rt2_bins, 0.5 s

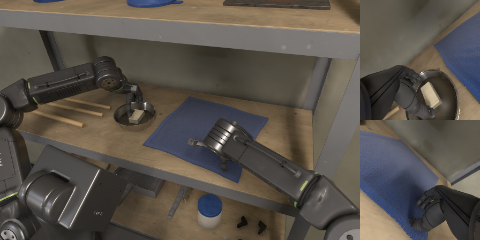R 425 -188 14, 0 0 -100, 99 -11 0, 32, tips 14 17 104, 18 62 105, 4 61 105, -10 62 102, -23 64 92. L 527 166 70, 0 0 -100, -100 -8 0, 68, tips 13 1 104, 17 -79 106, 3 -80 105, -11 -79 102, -24 -80 90. Camera -87 -274 558, 73 32 -60, 37 -93 -5

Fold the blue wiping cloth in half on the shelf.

0 133 112 135 128 128 148 144 127 129 128 127 128 128 127 129 128 128 128 128 128 128 128 113 104 142 128 128 116 42 128 128 128 128 128 128 128 128 128 128 128 128 128 128 128
